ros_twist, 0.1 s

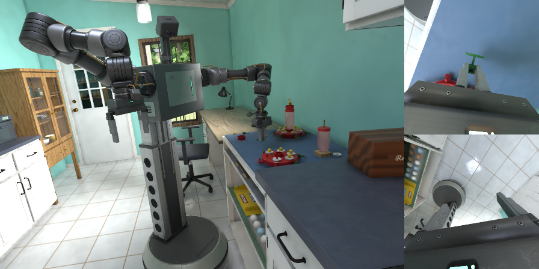R 316 -471 309, 0 0 -100, 0 -100 0, 110. L 433 297 89, 0 0 -100, 40 92 0, 15. Base. Camera 970 -914 481, -61 75 -25, 79 60 -10

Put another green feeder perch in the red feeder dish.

right_twist: {linear: {x: 0.000, y: 0.000, z: 0.000}, angular: {x: 0.00, y: 0.00, z: 0.00}}
right_gripper: {position: 0.110}
left_twist: {linear: {x: 0.092, y: -0.185, z: -0.018}, angular: {x: 0.07, y: 0.04, z: 0.19}}
left_gripper: {position: 0.008}
cmd_vel: {linear: {x: 0.000, y: 0.000}, angular: {z: 0.00}}
